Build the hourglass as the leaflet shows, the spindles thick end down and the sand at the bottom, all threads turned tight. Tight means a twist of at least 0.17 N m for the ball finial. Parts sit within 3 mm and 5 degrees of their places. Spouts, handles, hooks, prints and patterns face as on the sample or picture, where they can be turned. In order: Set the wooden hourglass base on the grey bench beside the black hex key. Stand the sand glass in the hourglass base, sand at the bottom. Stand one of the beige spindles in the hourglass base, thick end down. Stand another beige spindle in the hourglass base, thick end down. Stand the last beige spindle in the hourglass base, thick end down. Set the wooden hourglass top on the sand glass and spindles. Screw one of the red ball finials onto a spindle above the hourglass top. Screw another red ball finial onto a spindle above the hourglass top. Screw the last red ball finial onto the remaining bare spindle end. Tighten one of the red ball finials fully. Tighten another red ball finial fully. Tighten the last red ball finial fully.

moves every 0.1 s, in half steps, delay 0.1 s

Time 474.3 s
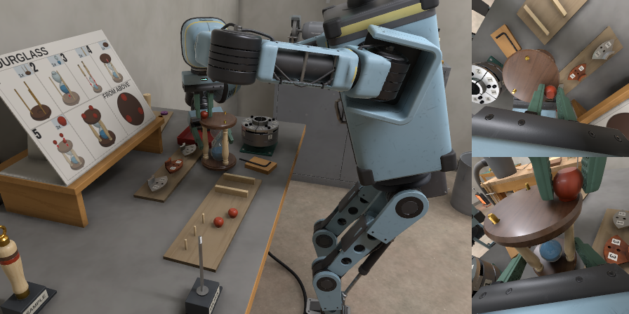C528 R487625505534548419408500461088e530584595 L479601504500600500401500484024e500540430

L500500500500610500500
L500502500500606500500
L500500500500590500500e500502500
L500500500500566500500
L500500500500536500500
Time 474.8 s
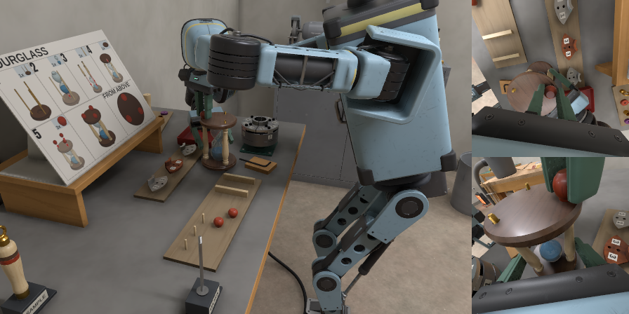C528 R487625505534548419408500461088e530584595 L479601504500600500432500573024e499542430

hold
hold
hold
hold
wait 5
L501500498500520500500
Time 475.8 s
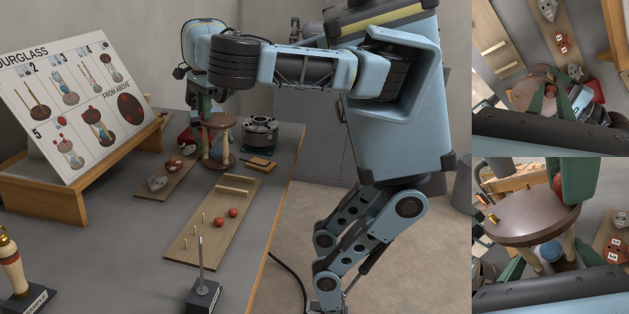C528 R487625505534548419408500461088e530584595 L479601504500600500444500583024e499543430

L501500498499546502500
L500500500499574502500
L500500500500596500500
L498500499500608500500e499502502
L500500500500606500500
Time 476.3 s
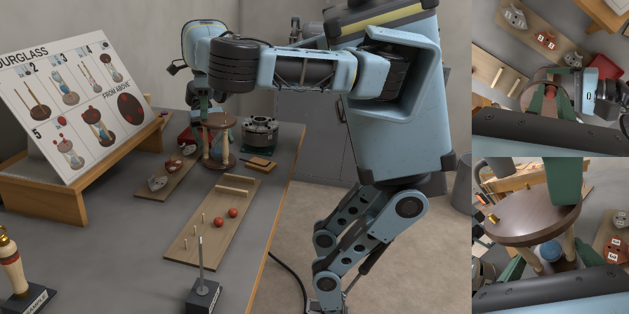C528 R487625505534548419408500461088e530584595 L479601504500600500504500600024e499544430

L501500498499582502500
L501500498499558502500
L498500499500530500500
hold
hold
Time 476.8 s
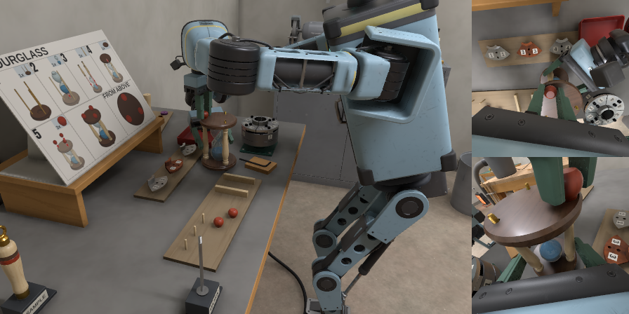C528 R487625505534548419408500461088e529584595 L479601504500600500557500582024e499545430

hold
hold
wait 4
L501500498500482500511
L501500498500460500500
L500500500500430500500
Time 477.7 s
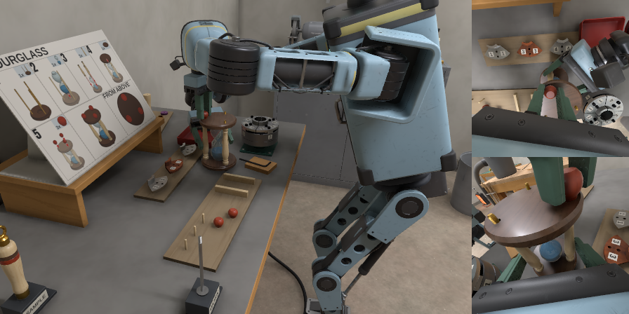C528 R487625505534548419408500461088e529584595 L479601504500600500552500585030e499545430

L500500500500404500500e500488503
L502500501500394500500
L502498501500392500500
L500500500501390498500
L500500500501390498500e502490501
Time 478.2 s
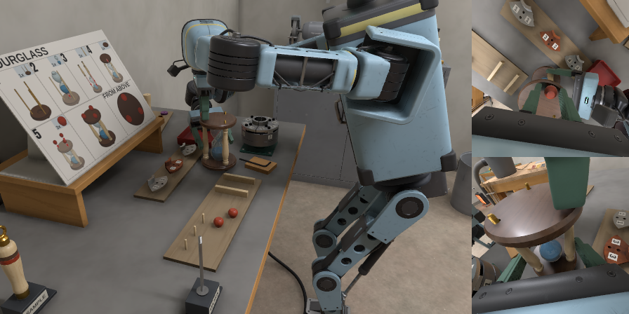C528 R487625505534548419408500461088e529584595 L479601504500600500470500595035e499543430

L500500500501392498500
L500498500500390500500
L500502500500390500500
L500500500500396500500e502488501
L500500500500420500500
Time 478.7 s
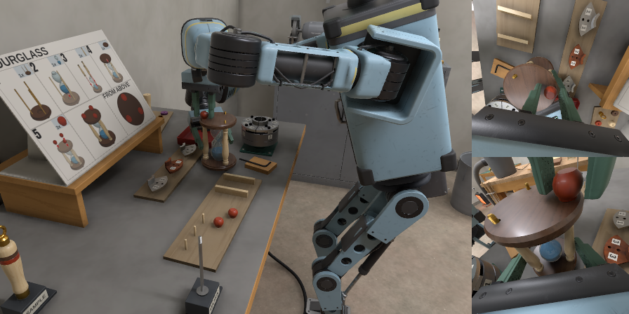C528 R487625505534548419408500461088e530584595 L479601504500600500402500522035e499542430

L502498501502450501479
L502500501500494500500
L500500500500536500500
L500500500500572500500
L500500500500596500500
